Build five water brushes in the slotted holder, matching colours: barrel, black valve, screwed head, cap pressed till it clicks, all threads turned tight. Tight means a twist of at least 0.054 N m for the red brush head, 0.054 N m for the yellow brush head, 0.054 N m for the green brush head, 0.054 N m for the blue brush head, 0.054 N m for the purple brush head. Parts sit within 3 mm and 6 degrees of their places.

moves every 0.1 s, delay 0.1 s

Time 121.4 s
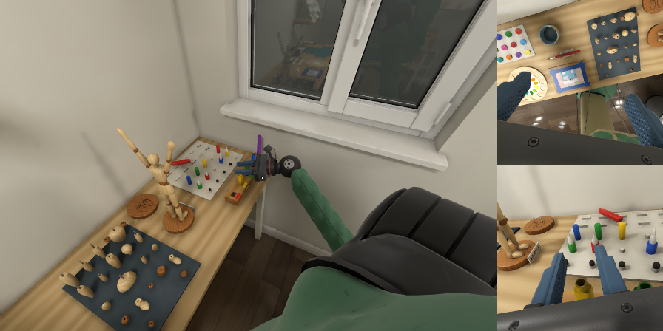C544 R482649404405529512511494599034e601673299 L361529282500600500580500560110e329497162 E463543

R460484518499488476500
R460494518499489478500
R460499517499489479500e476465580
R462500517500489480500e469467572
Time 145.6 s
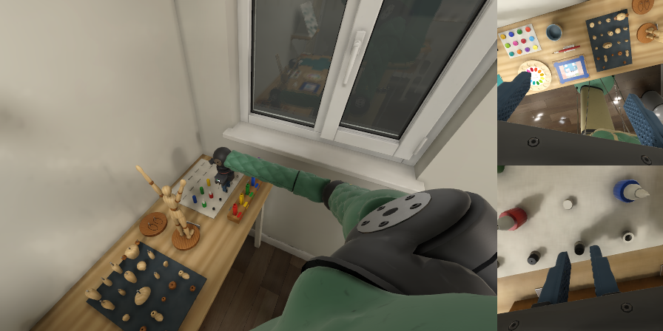C544 R470711422501600500543500590024e579647358 L362529281500600500580500560110e330497160 E463543

R501505499500499501500
hold
hold
hold
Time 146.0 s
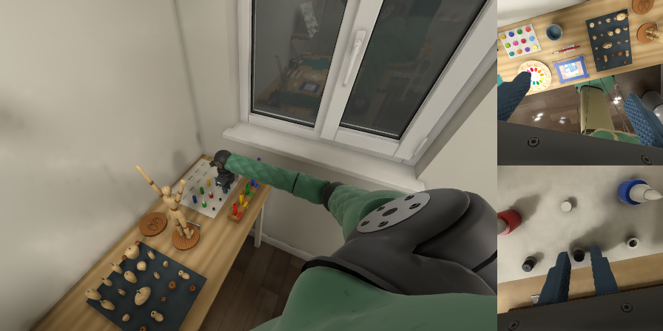C544 R470714422500600500542500591024e579647358 L362529281500600500580500560110e330497160 E463543

R501499500500501500476
hold
R500499500500500500500
hold
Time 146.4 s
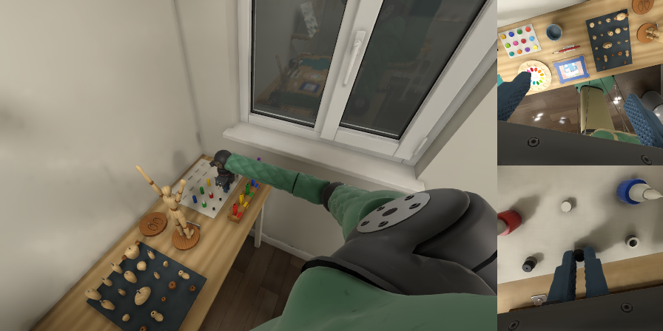C544 R470714422500600500543500590011e579647358 L362529281500600500580500560110e330497160 E463543

hold
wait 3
R501493500
R502487499
R506477498
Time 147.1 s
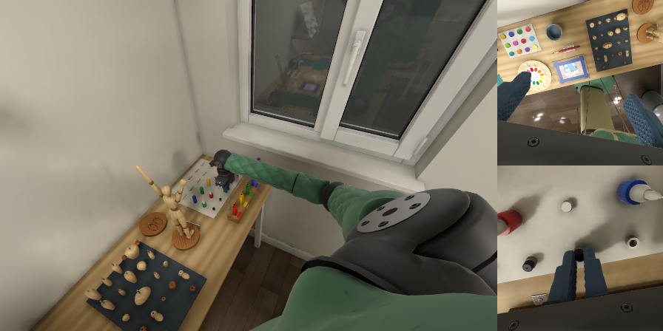C544 R470712422500600500543500590011e580646358 L362529281500600500580500560110e330497160 E463543

R512470496 L502498499
R525463494
R536463490
R544462488
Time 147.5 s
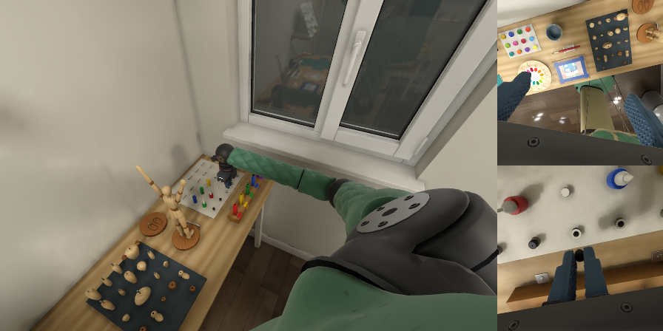C544 R477700420500600500543500590011e591641359 L362529281500600500580500560110e330497160 E463543

R543464488
R538466490
R532471491
R522481493
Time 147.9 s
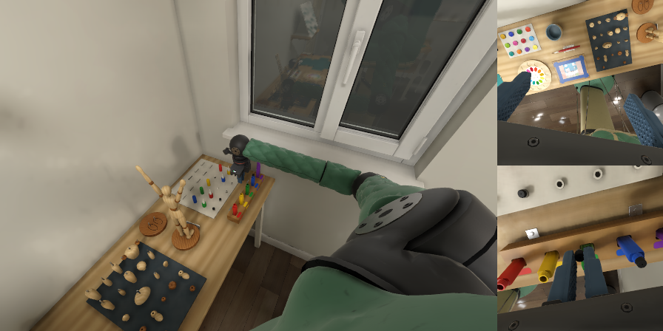C544 R493686416500600500543500590011e607632357 L362529281500600500580500560110e330497161 E463543

R513488496
R507493498
hold
hold
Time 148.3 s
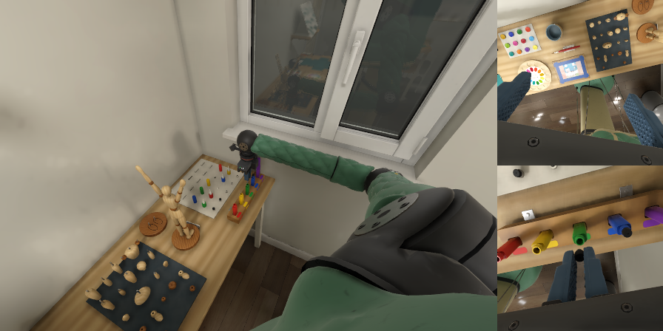C544 R498682415500600500543500590011e611629357 L361529281500600500580500560110e330497161 E463543

hold
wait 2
R500499498
R499499498
hold
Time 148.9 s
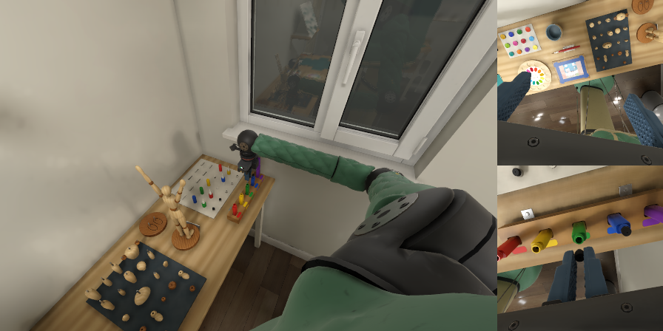C544 R498682414500600500543500590011e611629357 L362529281500600500580500560110e330497160 E463543

hold
hold
R501506499
R501513499
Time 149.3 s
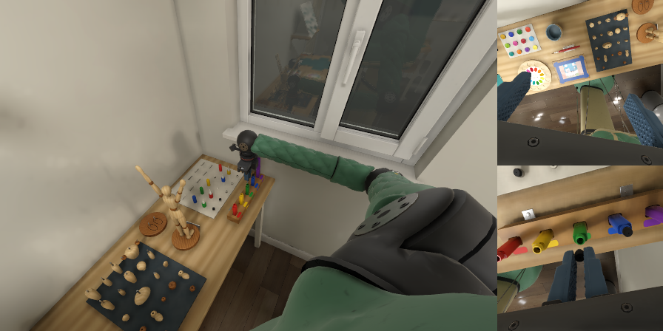C544 R498683414500600500543500590011e611630357 L362529281500600500580500560110e330497160 E463543

R500518499
R500516499
R500512499
R501507499
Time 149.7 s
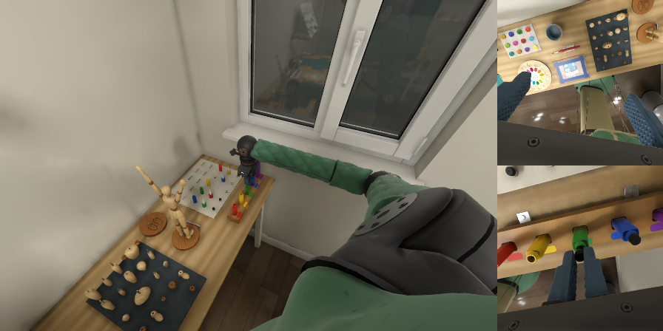C544 R497690414500600500543501590011e610632356 L362529281500600500580500560110e330497160 E463543

hold
hold
hold
R500501499
R500502499
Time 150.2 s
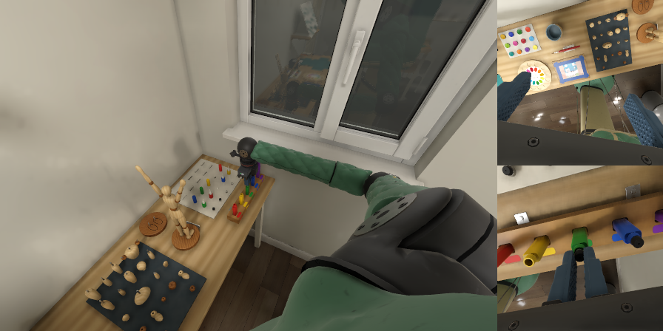C544 R498691414500600500543500590011e610632355 L362529281500600500580500560110e330497160 E463543

R500502499
R501501499500500500514
hold
hold
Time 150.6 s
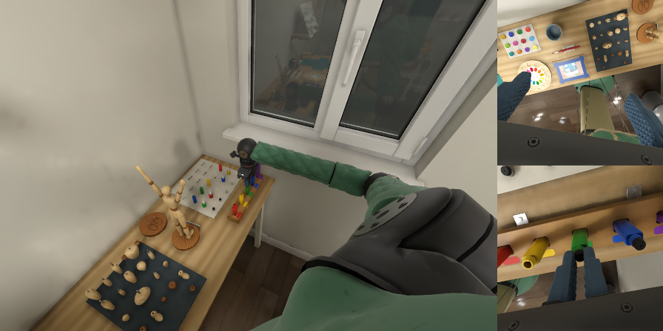C544 R497692414500600500543500590011e609633355 L362529281500600500580500560110e330497160 E463543

hold
hold
R500493499
R498488499
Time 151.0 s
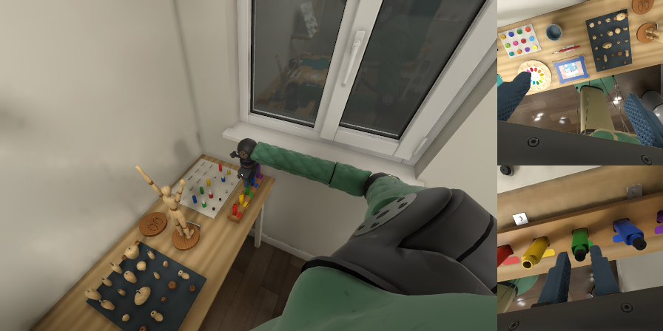C544 R497692414500600499543501590025e609632355 L362529281500600500580500560110e330497160 E463543

R488484497
R476486494
R461497491
R451511489
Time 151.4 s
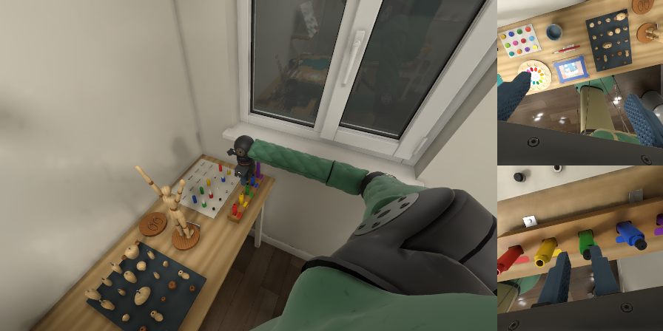C544 R491687413500600500543500590025e602635357 L361529281500600500580500560110e329497161 E463543

R449523489
R453529490
R462531491
R470529493
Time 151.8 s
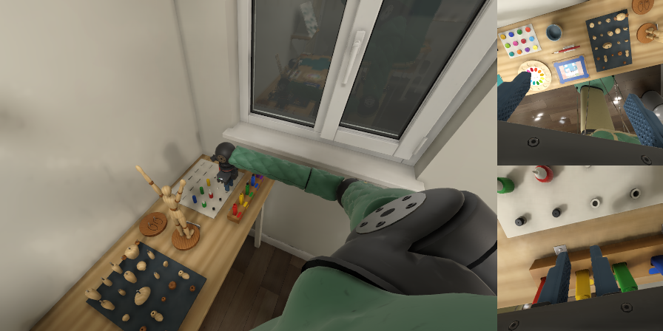C544 R471698409500600499543501590025e585645357 L362529281500600500580500560110e330497160 E463543

R481522495
R489514497
R497506498
R499501499
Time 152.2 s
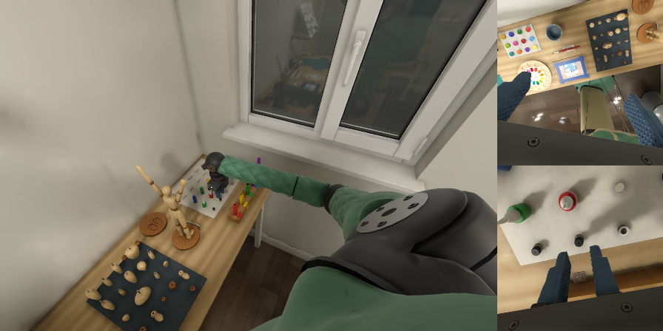C544 R464706407500600499543500590025e579649356 L362529281500600500580500560110e330497160 E463543

hold
hold
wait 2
R502499500
hold
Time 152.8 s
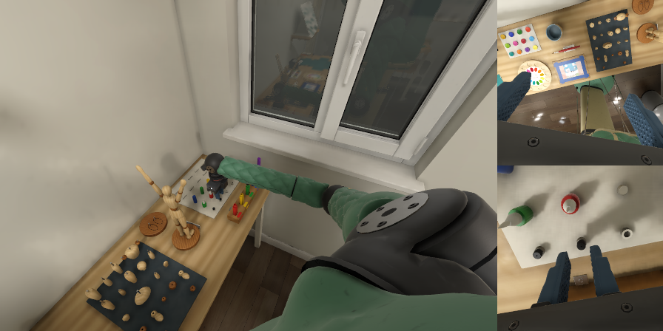C544 R463706407500600500543500590025e579649356 L362529281500600500580500560110e330497160 E463543

hold
hold
R501506501
R501512501
R501516500
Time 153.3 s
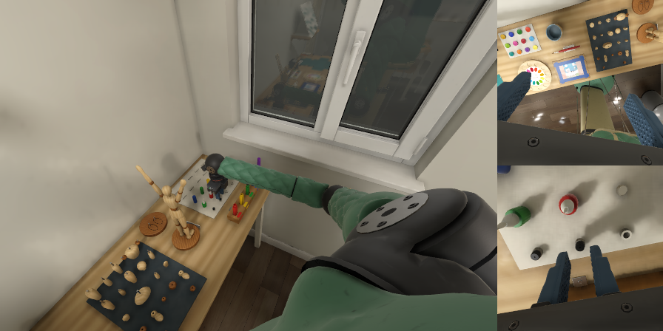C544 R464709408500600499543500590025e579649356 L362529281500600500580500560110e330497160 E463543

R501514500501500500500
R501510500
R501504500
R502501500
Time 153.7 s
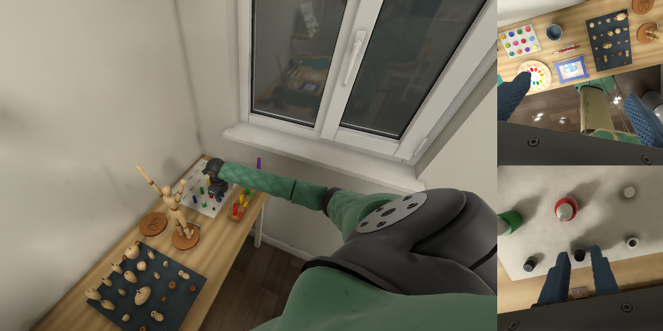C544 R464714408500600500543500590025e578651354 L362529281500600500580500560110e330497160 E463543

hold
R501499500500500500476
hold
hold
